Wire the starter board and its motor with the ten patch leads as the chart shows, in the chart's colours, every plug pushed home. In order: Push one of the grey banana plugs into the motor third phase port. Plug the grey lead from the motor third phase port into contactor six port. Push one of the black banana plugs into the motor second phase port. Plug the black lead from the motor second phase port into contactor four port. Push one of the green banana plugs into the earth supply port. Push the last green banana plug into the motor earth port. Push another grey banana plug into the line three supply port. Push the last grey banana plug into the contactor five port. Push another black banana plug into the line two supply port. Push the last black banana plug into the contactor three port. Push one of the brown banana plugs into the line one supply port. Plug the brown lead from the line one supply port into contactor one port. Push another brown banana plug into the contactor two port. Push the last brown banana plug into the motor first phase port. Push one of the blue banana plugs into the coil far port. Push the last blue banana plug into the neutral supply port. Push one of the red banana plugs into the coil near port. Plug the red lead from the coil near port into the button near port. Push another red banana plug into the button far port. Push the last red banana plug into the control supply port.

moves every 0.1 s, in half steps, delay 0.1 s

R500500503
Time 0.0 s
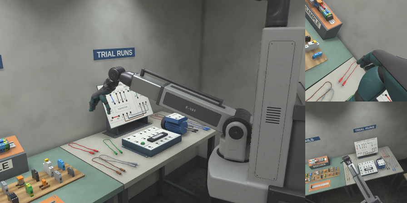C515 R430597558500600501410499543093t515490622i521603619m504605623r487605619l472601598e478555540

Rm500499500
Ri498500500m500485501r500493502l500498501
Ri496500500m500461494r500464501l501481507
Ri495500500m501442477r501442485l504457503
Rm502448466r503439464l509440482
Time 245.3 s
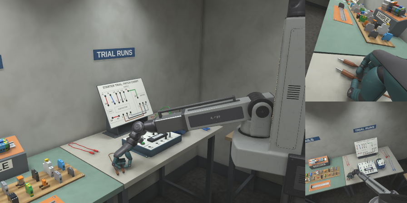C515 R459670534507596474404500474001t518533604i518563605m506536587r491531578l481532571e505617553

R500516503
R500512503
R500512503t500503501i500497500
Rt499504501i500496500
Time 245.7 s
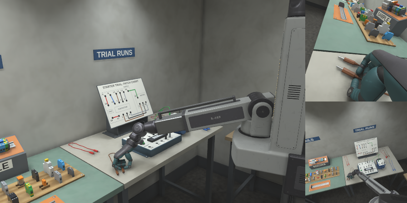C515 R459672534507596474404499474001t518534603i519562604m506536587r491531578l481532571e505619553

hold
Ri500497500
Rt499502502i500497500
Ri500497500
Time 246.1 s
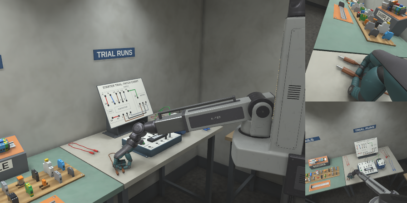C515 R459672534507596474403500474000t519537602i519558603m506536587r491531578l481532571e505619553

Rt499502502i500497500
Rt499502503i501496500
hold
Rt499502502i501496499
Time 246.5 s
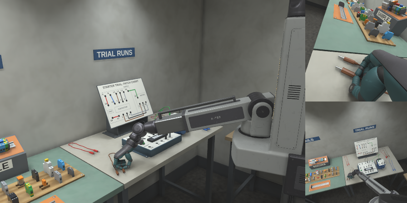C515 R459672534507596474403500474000t519540602i520554603m506536587r491531578l481532571e505619553

Rt499502502i501496499
Ri500495498
Rt499502502
Rt499500500i500498498r500500499l501500500
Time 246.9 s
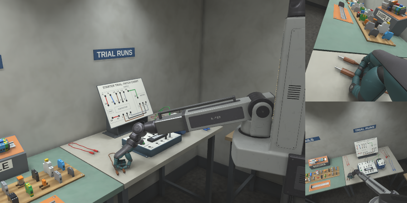C515 R459672534507596474403500474000t519541602i520553603m506536587r491531578l481532571e505619553

Rt499502499i501496496m500499497r500499497l501500498
Rt500505498i502493495m500498496r500499496l502499496
R498506501i501494496m500498496r500499496
R498498501m500498496r500499496l502499496
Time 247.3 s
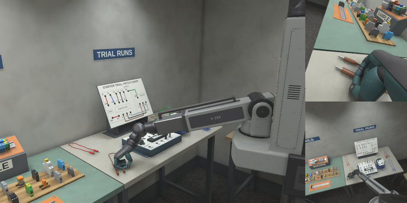C515 R459672534507596474403500474000t519541601i520552602m506535584r492531576l482531568e505619553

R498490501m500498496r500499496l502499496
R500480500t499504500i501495497m500499496r500499496l501499496
R501472502t500502500i501497498m500499496r500499496l501499496
R500472503t500501500m500499496r500499496l501500498
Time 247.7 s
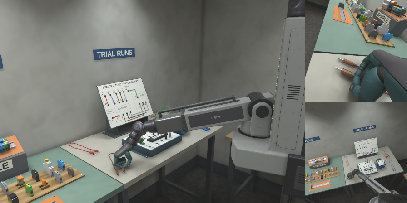C515 R459669534507596474404500474000t518541602i520553603m506533579r492529572l483530563e505617553

R500478503m500500497r500500496l500501499
hold
Rl500501501
hold
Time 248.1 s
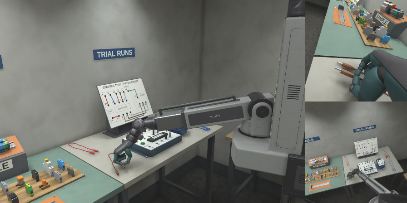C515 R459666534507596474404500474000t519541603i520553603m506533576r492529569l483531561e506614553

Rm500500501
R501486507r500500499
R504464520502500499500
R510452544509506498500l501500502
R517452569519514495500
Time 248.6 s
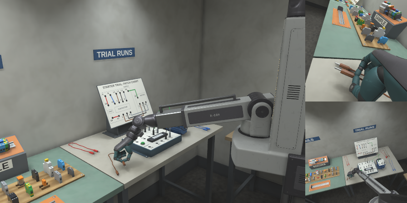C515 R460661537507597475403501474000t519541603i520553603m506533577r492529569l483531561e506610554

R523458589529524492500
R526464602539530491500t499502499i500496497m500500499r499500498l501500500
R527468610546534491500t499503499i500495497m500500497r500500497l500500499
R526472612548536489500t500504499i501494496r500500496l500500498
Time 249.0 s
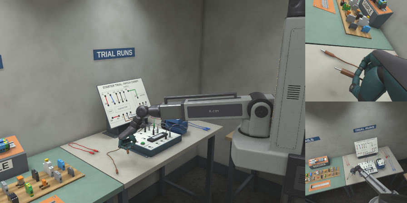C515 R465652557510599496401509494000t518541602i520553603m506533576r492529569l483531561e511599558

R526472615550538488500t500505498m500500496r500500496l501500498
R526476615550536488500i501493495m500500496r500500496l501500498
R526476615550536488500
R526478615550538488500
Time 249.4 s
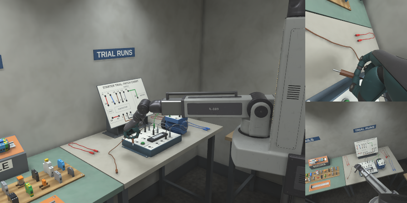C515 R471646582521594526404514525000t519541603i522552603m506533571r492529565l483530558e513593559

R526478615550536488500t500505497r499500498
R525480616550536488500l500501500
R523482615550536488500
R523486615548536489500
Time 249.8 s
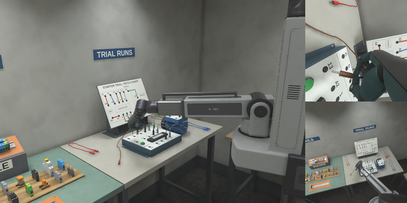C515 R478641608538579548416507554000t519541603i523551603m506533570r492529564l483531557e508595563

R523492608541530490500l501500500
R520500597532522492500
R516514577521514494500
R511532548510506497500
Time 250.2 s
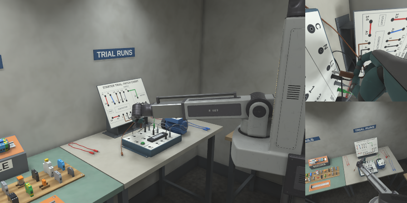C515 R483639629553562558429495570000t519541603i523551603m506533570r492529564l483531556e502602572

R506532526t499504498i498495496
Rt499502499i498497497l501500501
R500504503t499502500i497498498m500500502r500501500l501500503
Rm500500504r500500502l501500504
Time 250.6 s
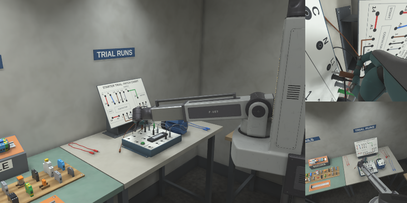C515 R484643634554560559430494571000t518541602i522552603m507533570r492529564l483531557e501608577

Rm500500505r500500502l501500504
Ri501496497r500500502l501500504
hold
R501502502504502505500
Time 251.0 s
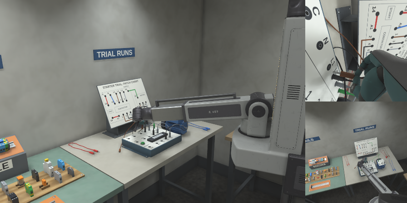C515 R484643634554560559430494571000t517541603i520553603m507533575r492529568l483531560e501608577

R501506502510504510500m500501501
R501508502515504516500
R500510503517504517500
R500506503511502514500
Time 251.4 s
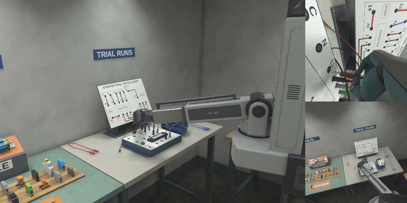C515 R484645634550560562433482572000t517541603i520553603m507533576r492529568l483531561e502612576

R498504501505502506500
R500502500
R500500500500500500500
R501500502
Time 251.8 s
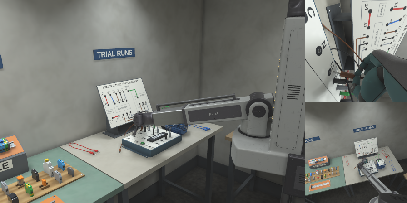C515 R484645634549560564434476572000t517541603i520553603m507534576r492529568l483531561e503614575

hold
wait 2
R500504503
R501508502
R501510502
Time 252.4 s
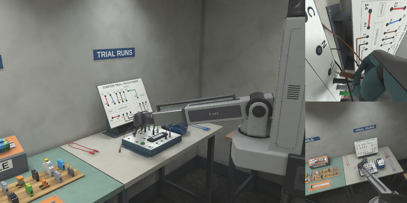C515 R484646635548560564434476572000t517541603i520553603m507534576r492529568l483531561e503615575

R500508500
R498506501
R497506500500502503500
R493504495494502505500
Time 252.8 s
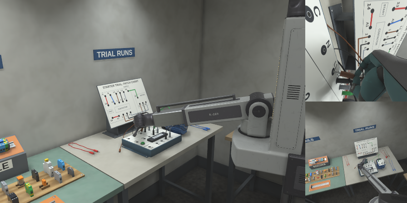C515 R484647634548560564434476572000t517541603i520553603m507534576r492529568l483531561e503616574

R491500489491500508500
R490502488488500510500
R490508488488500510500t501503499i501495496m500500499
R496514498491500505500i501494496m500499498r500500497l501500499
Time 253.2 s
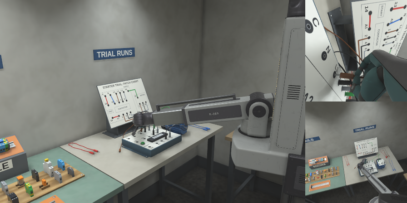C515 R483648632545566560436477573000t517541602i520553603m507534576r492529568l483531561e503614574

R502516506t501504499m500499496r500500496l501500498
R505512509t501504498i501493495m500499496l501500497
R505510509t502505498m500500496r499500496
R501510504
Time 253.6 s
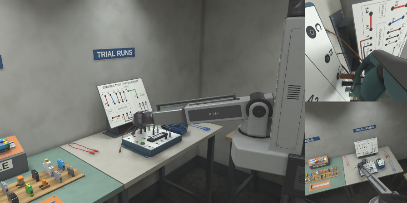C515 R482649632544569558436478574000t517542602i521553602m507533573r492529566l483531559e503614574

R497508497
Rt502504500i496494496
R499506498r500500498
hold
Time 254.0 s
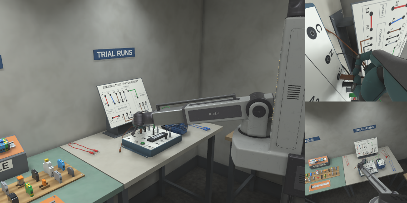C515 R482650631544569558437478574000t516543601i524553603m507533570r492529565l483531557e503614574

hold
hold
R503510503t502505498i499491493l500500501
R504514505t503510495i500487490m500500501r499500499
